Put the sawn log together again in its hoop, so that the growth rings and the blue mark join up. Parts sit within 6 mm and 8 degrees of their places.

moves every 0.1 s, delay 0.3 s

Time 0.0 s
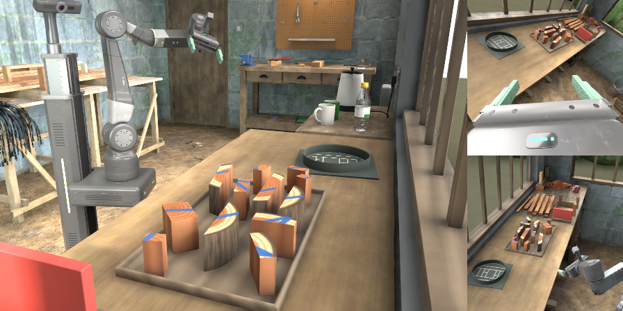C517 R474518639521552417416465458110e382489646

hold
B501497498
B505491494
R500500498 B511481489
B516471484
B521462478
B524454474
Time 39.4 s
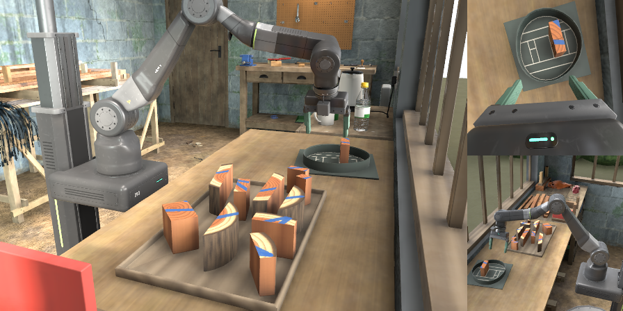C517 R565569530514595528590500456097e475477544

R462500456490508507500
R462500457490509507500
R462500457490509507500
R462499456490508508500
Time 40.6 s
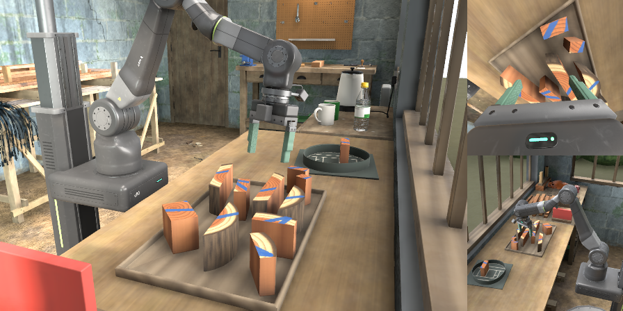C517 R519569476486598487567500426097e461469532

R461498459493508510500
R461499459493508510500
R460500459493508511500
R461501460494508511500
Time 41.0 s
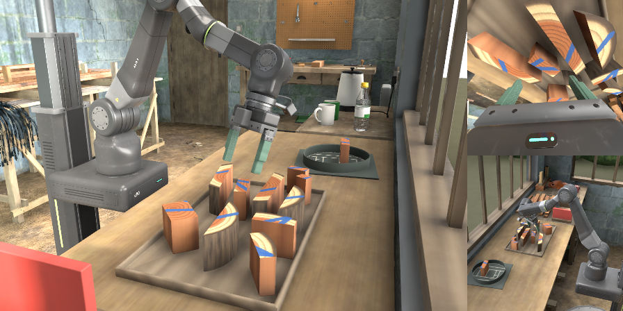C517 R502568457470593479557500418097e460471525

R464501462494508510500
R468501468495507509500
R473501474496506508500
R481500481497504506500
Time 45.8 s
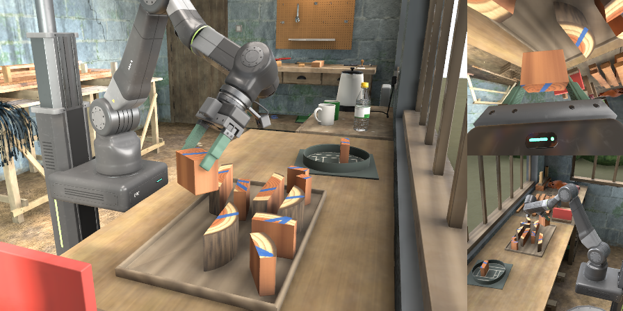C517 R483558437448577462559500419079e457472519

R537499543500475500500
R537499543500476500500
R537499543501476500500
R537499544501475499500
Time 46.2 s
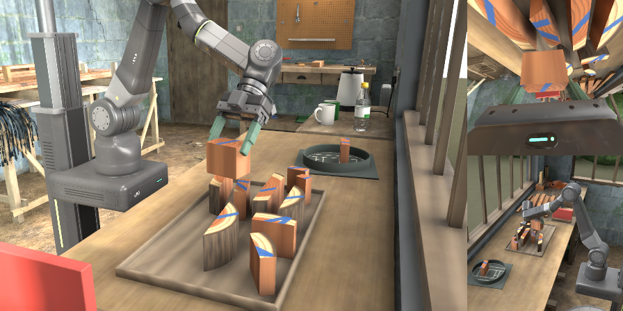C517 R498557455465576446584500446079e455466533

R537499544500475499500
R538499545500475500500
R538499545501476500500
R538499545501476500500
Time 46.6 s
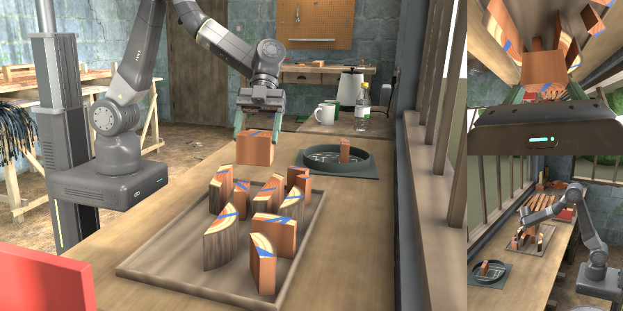C517 R515557474487577437598500479079e453463544

R537499545500475499500
R537499545500475499500
R538499545500475500500
R538499546500475500500
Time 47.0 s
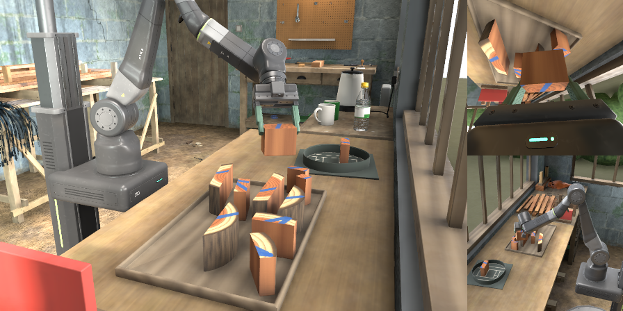C517 R531557493510577437599501516079e453462552

R537499547501475500500
R537498547501475499500
R537499546500475499500
R537503546500475500500
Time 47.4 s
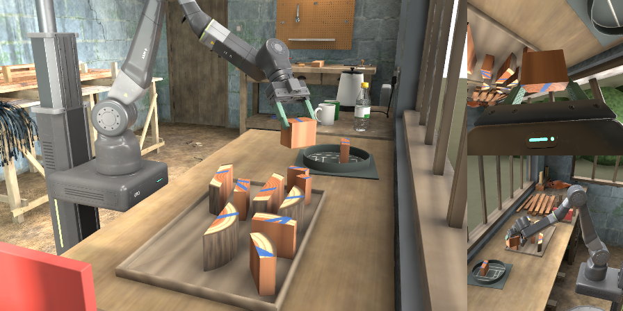C517 R547557513532576444586501550079e454462557

R537505547501476500500
R535507545501477499500
R531507542500478499500
R526506535500481500500
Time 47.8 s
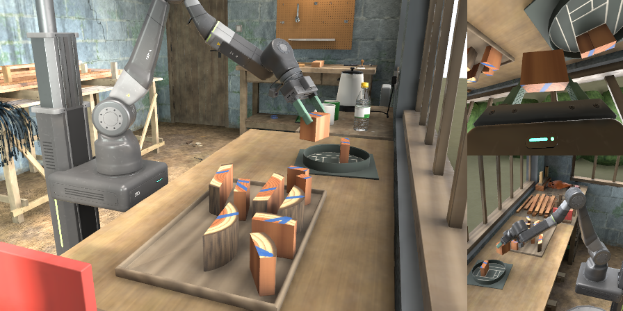C517 R563558533550577460562501578079e457464562

R521504527500485500500
R513503518500490499500
R507502511501494499500
hold
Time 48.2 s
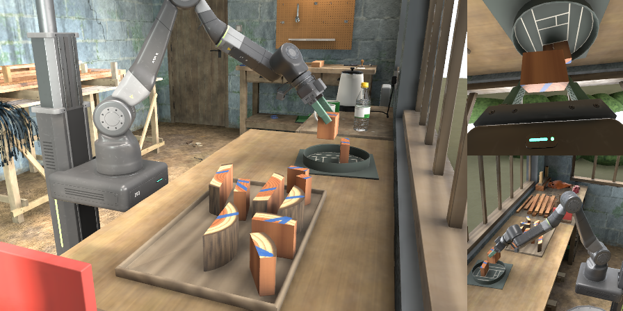C517 R576561552560577478535500594079e464468567

R500499500
R499498499500500500500
hold
hold
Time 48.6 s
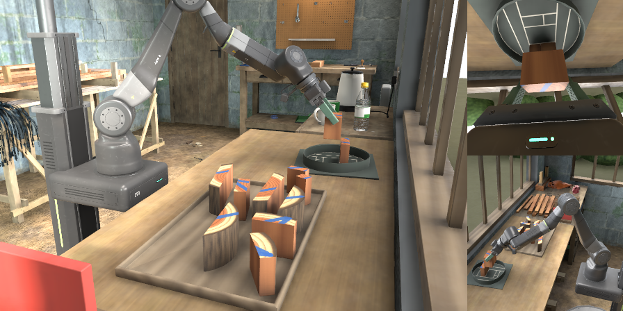C517 R581563557562577485524500597079e466470568

hold
hold
R498498499
R498498498
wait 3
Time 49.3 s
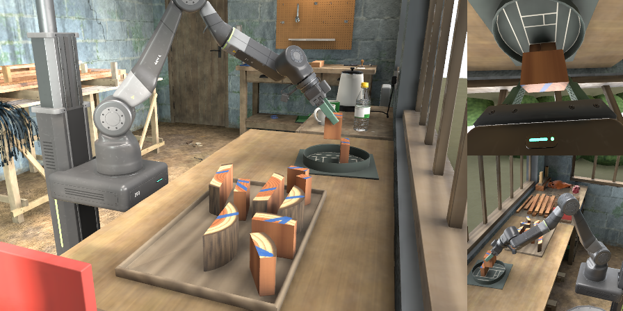C517 R581563557562577485524500597079e466470568

R498503499
R498508499499500500500
R498514500
R499519500
R499522499
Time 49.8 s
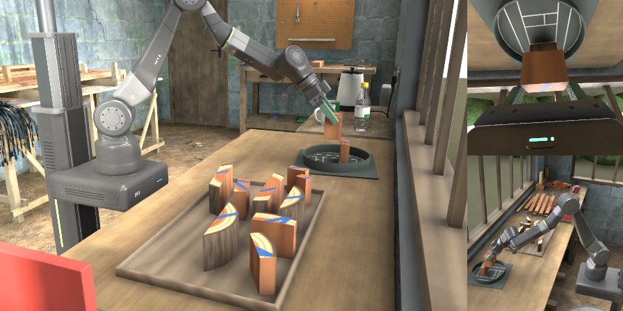C517 R581563557562577484524500597079e466470568

R500523499
R500521499
R500519499
R499516500
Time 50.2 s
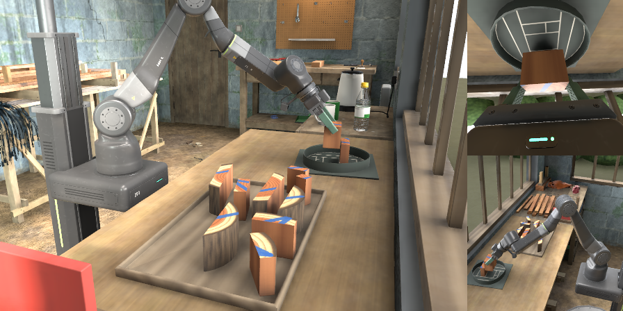C517 R581571557562577484524501597079e470473568

R499514500
R499509500
R499505499
hold
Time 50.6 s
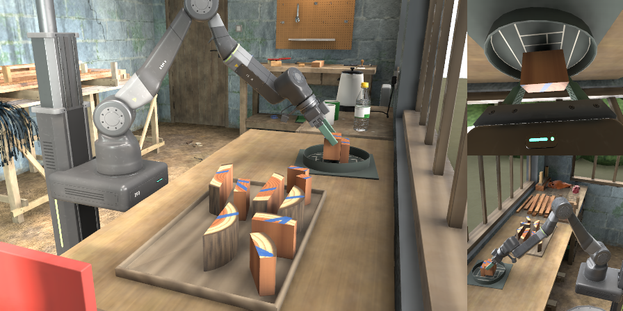C517 R581580557562577484525501597079e475476567

R498500499
R498499500
hold
R499499500500500500510
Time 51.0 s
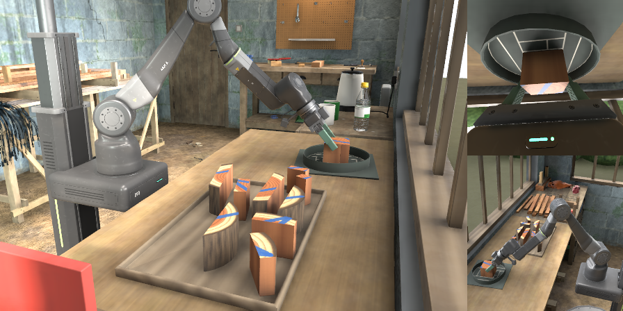C517 R581584557562577484524501597079e477478567

R499499499500500500509
hold
hold
hold
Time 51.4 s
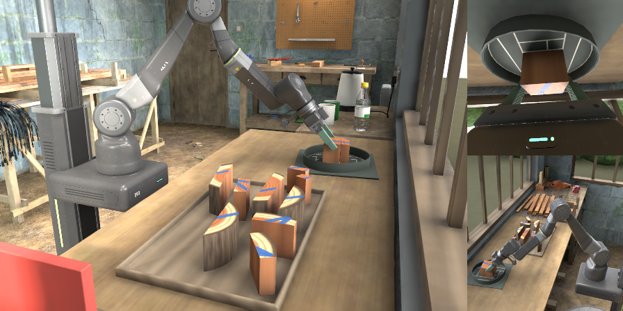C517 R581584557562577484524501597079e477478567

R499499500
R499497500
R499485500
R498472499
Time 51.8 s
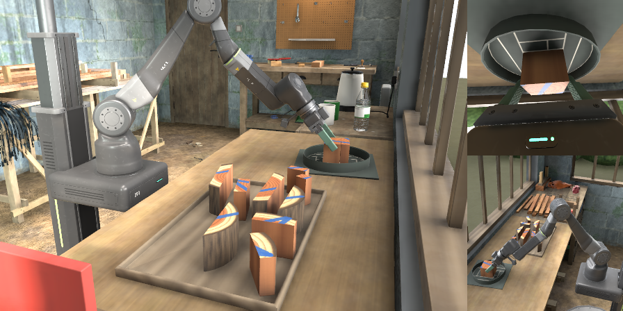C517 R581584557562577484524501597088e477478567

R495464495500502500500
R491465490500504500500
R485475480500508500500
R478487470500513500500
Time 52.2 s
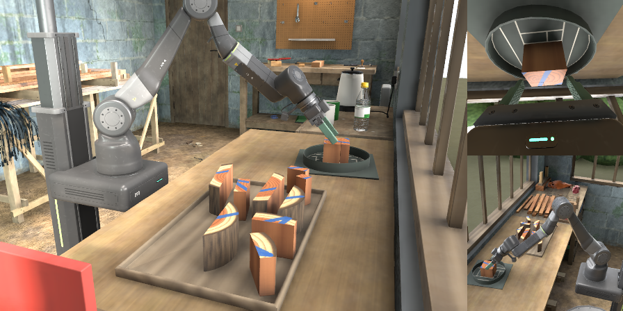C517 R581576556562577484525501597088e474475567

R472495461500516500500
R468498457500518499500
R466499455500518499500
R466499455500518500500
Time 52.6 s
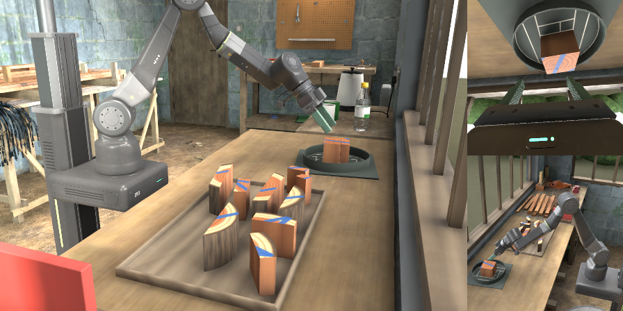C517 R572567544558577473541501591088e465468564

R466500455500519500500
R466500457500519500500
R466499457500519500500
R466498456500519500500
